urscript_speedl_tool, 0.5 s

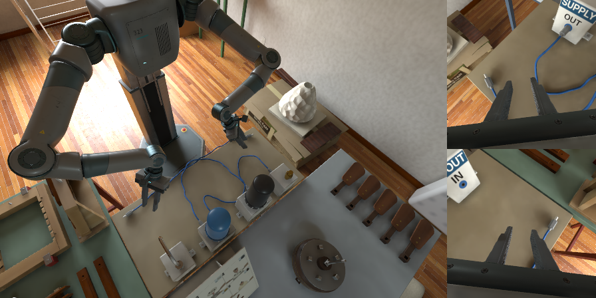R -260 936 268, -19 86 -47, -93 0 37, 40. L 169 935 609, 51 86 -3, -6 0 -100, 40. Base. Camera 1017, 5 85 52, 100 -6 0

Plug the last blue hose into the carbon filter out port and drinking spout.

speedl(in_tool([0.022, 0.104, 0.048, -0.31, -0.05, 0.54]), a=5) # right
rq_move(175) # right
speedl(in_tool([0.002, -0.114, 0.035, 0.27, -0.06, -0.47]), a=5) # left
rq_move(176) # left
set_base([0.000, 0.000, 0.000])
